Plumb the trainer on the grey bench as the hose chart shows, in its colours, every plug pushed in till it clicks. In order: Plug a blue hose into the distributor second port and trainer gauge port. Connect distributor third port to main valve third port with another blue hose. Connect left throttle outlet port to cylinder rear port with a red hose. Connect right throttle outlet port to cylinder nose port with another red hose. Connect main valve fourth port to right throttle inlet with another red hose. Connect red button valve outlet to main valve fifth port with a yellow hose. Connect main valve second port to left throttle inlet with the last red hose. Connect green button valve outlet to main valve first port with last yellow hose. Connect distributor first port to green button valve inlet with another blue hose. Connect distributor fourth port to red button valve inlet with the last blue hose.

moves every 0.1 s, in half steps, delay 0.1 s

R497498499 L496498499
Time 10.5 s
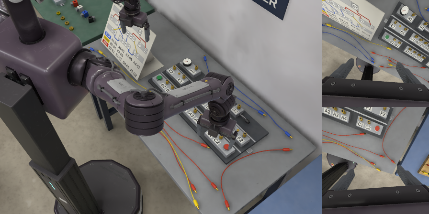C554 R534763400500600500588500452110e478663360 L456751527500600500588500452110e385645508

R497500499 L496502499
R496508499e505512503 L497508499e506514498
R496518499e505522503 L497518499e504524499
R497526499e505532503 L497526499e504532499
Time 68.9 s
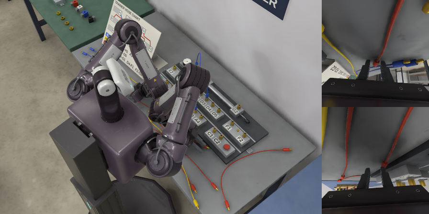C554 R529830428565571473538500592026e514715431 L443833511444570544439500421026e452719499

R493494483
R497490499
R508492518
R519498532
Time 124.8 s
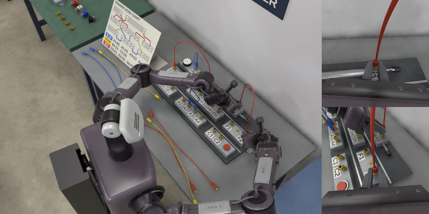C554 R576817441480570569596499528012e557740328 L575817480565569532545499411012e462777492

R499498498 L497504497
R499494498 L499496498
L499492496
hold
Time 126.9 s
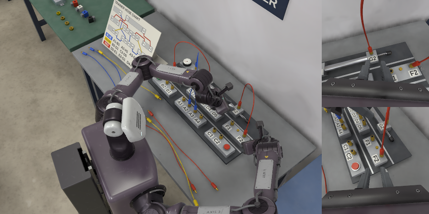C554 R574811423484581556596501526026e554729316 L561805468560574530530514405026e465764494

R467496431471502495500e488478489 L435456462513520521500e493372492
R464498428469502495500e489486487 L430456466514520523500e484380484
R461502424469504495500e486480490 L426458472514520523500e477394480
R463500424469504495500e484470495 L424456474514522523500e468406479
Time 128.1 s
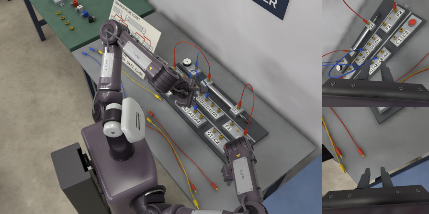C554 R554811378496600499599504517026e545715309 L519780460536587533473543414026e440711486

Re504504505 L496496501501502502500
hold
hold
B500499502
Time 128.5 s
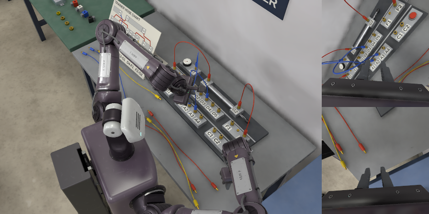C554 R553812375496600496599505516026e545715309 L517780462535588533470544415026e438710486

B498495509
B494489521
B491483534
B488477545
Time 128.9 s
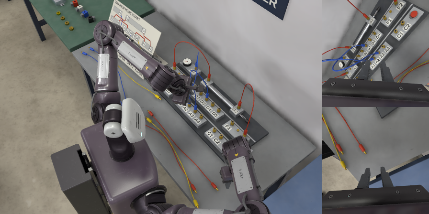C554 R553812377496600495598505519026e547715309 L514780462533588534472544414026e434710483

B486472554
B484468563
B483465569
B482463573
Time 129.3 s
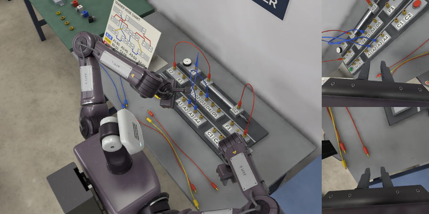C554 R550811380497600495594505534026e555715313 L498779458528588539486544411026e416710467

B482462576
B482461576
B483462574
B484465569
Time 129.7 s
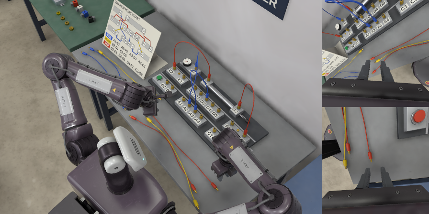C554 R545812386498600494584505555026e565715322 L477779450518588544507544410026e395710440

B485468563
B486472555
L497500499 B488477546
B491483534
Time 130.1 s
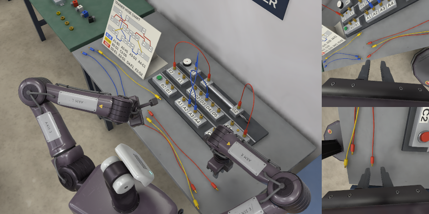C554 R541812389499600494571505570026e573715331 L461779439509588547524544413026e383710413

B495489522
B498495510
R498500501499500498500
hold
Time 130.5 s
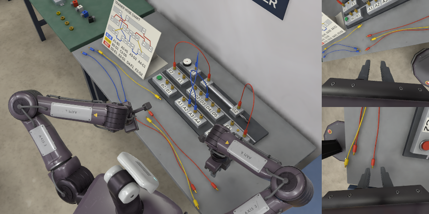C554 R539812391499600494566505575026e575715335 L456779434506588548531544416026e379710402

hold
hold
hold
hold
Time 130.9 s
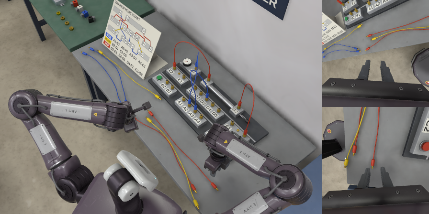C554 R538812391500600494566504575026e575715335 L455780434506588548531544416026e379710403

hold
R500502494497500497500 L504510505500506506500e519488500
R499504490496500493500 L509522514499512515500e536474501
R501506489493500492500 L512528525499516521500e549468503
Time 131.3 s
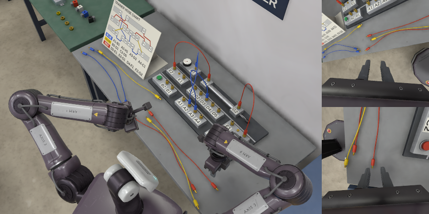C554 R538812390501600493566504575026e574715335 L456780435505588547528544415026e380709402

R501506491491502490500 L515532533499518523500e559472506
R499508492490502489500 L514534537497520524500e561482512
R498508492489502487500 L513534540498522526500
R499506492489502487500 L511532541498524526500
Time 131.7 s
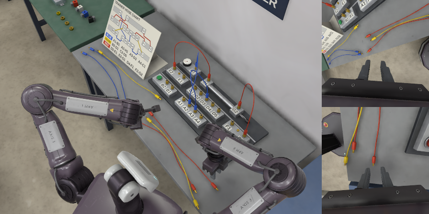C554 R539814389508599487567504574026e570714341 L459788442496589546509546412026e392703404

R499506492489502487500 L511532541498524526500
R499508492489502487500e464494537 L511530541498522526500
R499508492489502487500e459490536 L514530542498522526500
R500506494489502487500e457492535 L512530542498522526500
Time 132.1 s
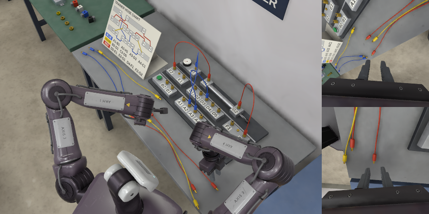C554 R539815387518596478569504573026e564712349 L462795452486588546484543411026e406704408

R502508493489502487500e456494533 L509530541498522526500
R500508494490500489500e456496533 L509528541498522526500
R500506494490502489500e454498534 L511528541498522526500
R500508494489502487500 L511528541498524526500
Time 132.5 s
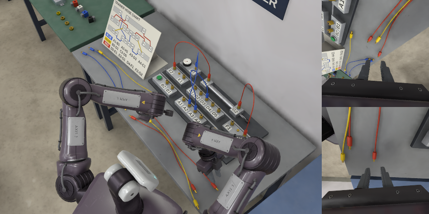C554 R539817386527592470570503572026e554711355 L464802461476585547461536415026e419707411

R500510494489502487500e450506533 L511530541498524526500
R501508496489502487500e447504532 L510530539498522526500
R501508497489502487500e447508532 L510530537498522526500
R501510496489502487500e449512531 L510532537498522526500
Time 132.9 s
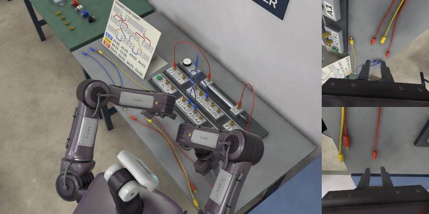C554 R539819385534586463571502570026e544711362 L467808470468581549443525422026e432712413

R499510496490500489500e449516529 L509536535497522524500
R499508498490500489500e454520527 L507536527499522523500
R499508498491502490500e462522525 L504534520499520521500e537546509
R499506498493502492500 L502532514499516517500e525546513
